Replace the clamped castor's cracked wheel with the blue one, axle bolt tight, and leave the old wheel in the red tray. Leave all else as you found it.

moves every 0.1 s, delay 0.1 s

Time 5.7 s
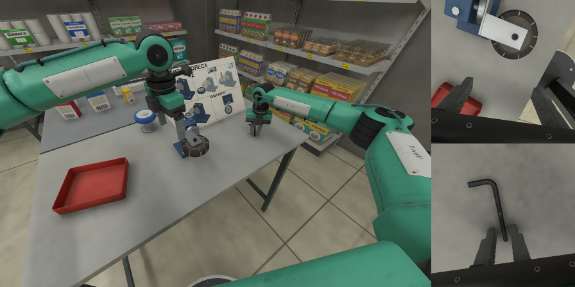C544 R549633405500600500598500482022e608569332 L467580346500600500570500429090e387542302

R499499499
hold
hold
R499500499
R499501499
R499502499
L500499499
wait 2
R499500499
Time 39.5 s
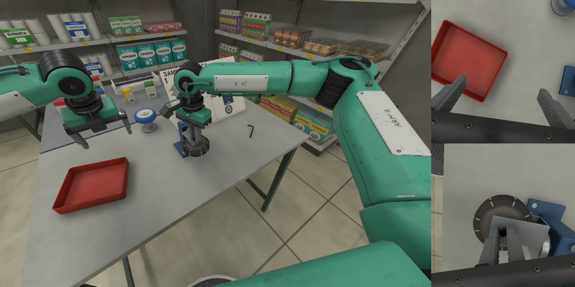C544 R482599358500600500418500558012e574540342 L418585342485597521582500557110e356545271

R501499499500496500500
R501499499500476501500
R501499499500456501500
R501499499501447501500
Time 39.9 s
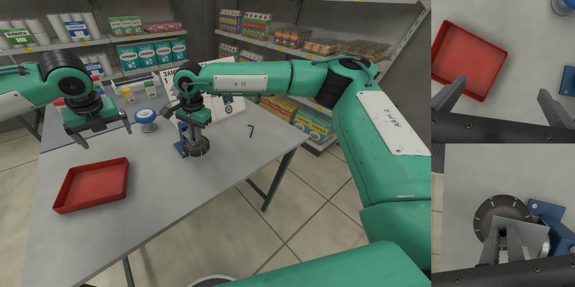C544 R482599358500600500411500546012e575541342 L418585342485597521582500557110e356545271

R501499499501445501500e499504501
R501499499501444501500
R501499499501444501500
R502499499500444501500
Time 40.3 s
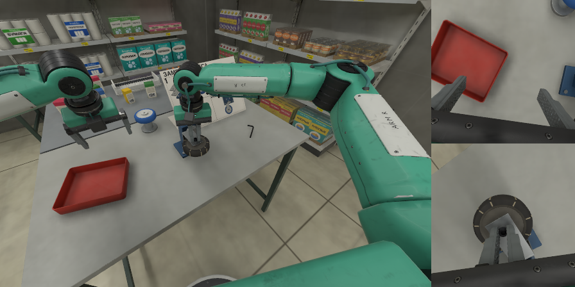C544 R482599358500600500409500458012e575544342 L418585342485597521582500557110e356545271

R502499499500445500500
R502499500501445500500
R502499500501444501500
R502499500500444501500
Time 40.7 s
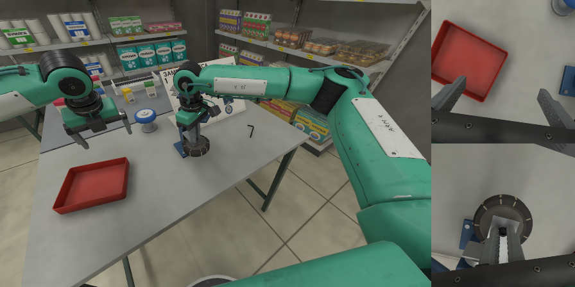C544 R482599358500600500470500405012e575548343 L418585342485597521582500557110e356545272

R502499500500445500500
R502499500501445500500e498504501
R502499500501445501500
R502499500501444501500
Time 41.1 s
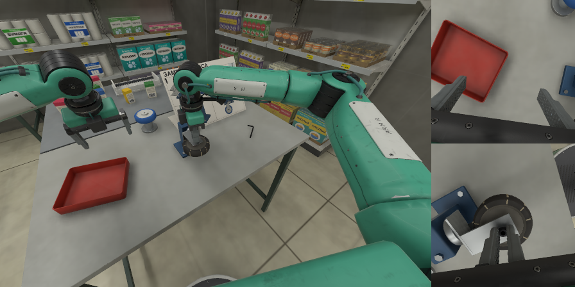C544 R482600358500600500550500413012e575550343 L418585342485597521582500557110e356545272

R502499501501444500500
R502499501501445500500
R502499501501445501500
R502498501501444501500e500502500
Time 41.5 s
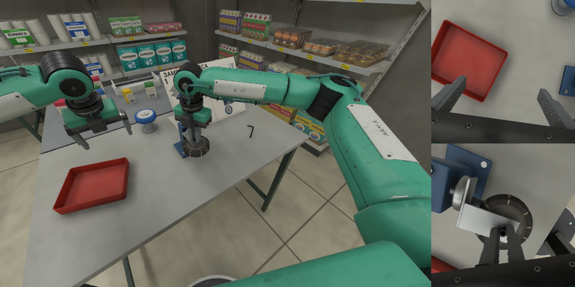C544 R482600358500600500598500478012e575553344 L418586342485597521582500557110e356545272

R502498501501444501500
R502498501501445500500
R502498501501445501500
R502498501501445501500
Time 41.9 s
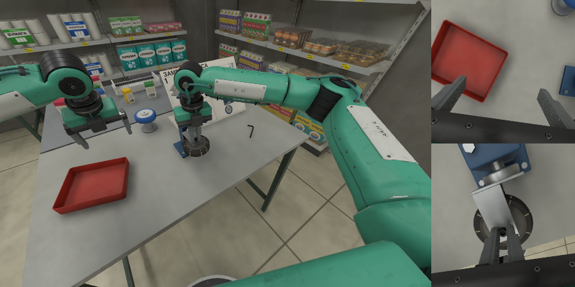C544 R482599358500600499582500558012e574553344 L418585342485597521582500557110e356545272

R502498501502449501500
R502498501501468500500
R502498501501488500500
hold
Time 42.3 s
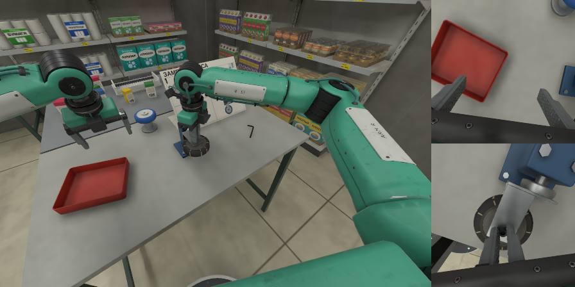C544 R482599358500600499535501594012e574555344 L418585342485597521582500557110e356545272

hold
R501499499500500500500
hold
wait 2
R502499499500500500510
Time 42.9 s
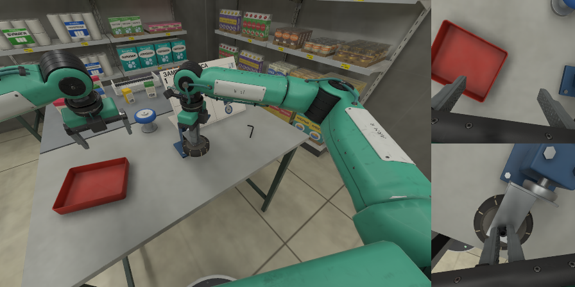C544 R482599358500600499534501594012e574554344 L418585342485597521582500557110e356545271

R502499499500500500507
R501499499500502500500
R500499500501519500500
R500499501501541500500
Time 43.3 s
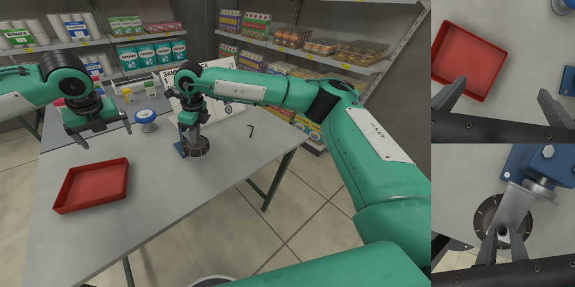C544 R482599358500600500544500590019e574554344 L418585342485597521582500557110e356545271

R501499500500553500500
R502499499499555500500
R501499499499556500500
R501499499499556500500
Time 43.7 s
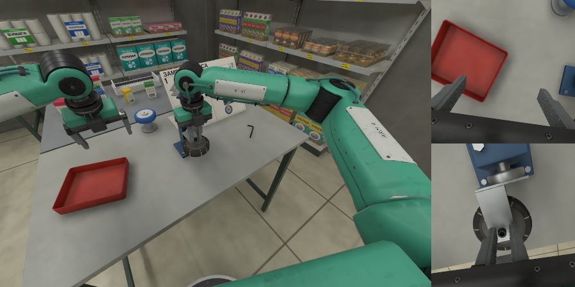C544 R482599358500600500595500530019e574554344 L418585342485597521582500557110e356545271

R501499499500556499500e498496500
R501499499500556499500
R500499499500555500500
R501499499499555500500e499497500
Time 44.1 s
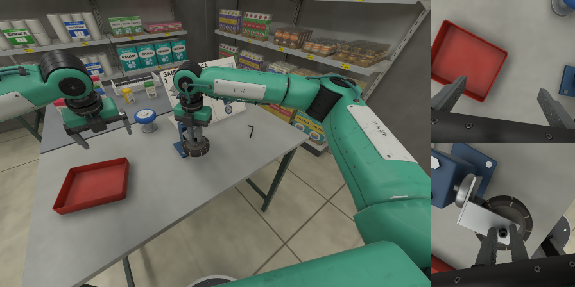C544 R482599358500600500586500450019e574552343 L418585342485597521582500557110e356545272

R501499499499555500500
R501499499500556500500
R501499499500556500500
R501499499500556500500e500493499
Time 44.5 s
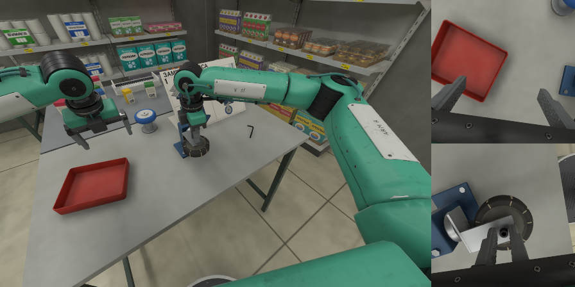C544 R482600358500600500521500402019e575551343 L418586342485597521582500557110e356545271

R501499499500555500500
R501499499500555500500
R501499499499556500500
R501499499499556499500
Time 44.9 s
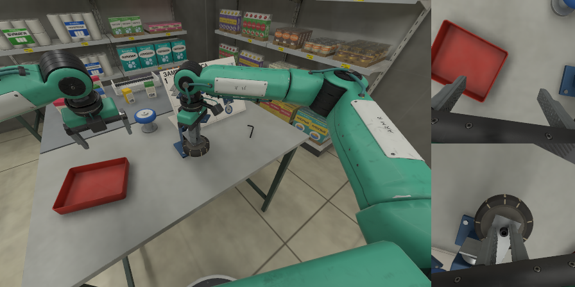C544 R482599358500600500442500418019e575548343 L418585342485597521582500557110e356545272

R501499499500555499500
R500499499500555500500
R501499499500556500500
R501499499499556500500e499493499
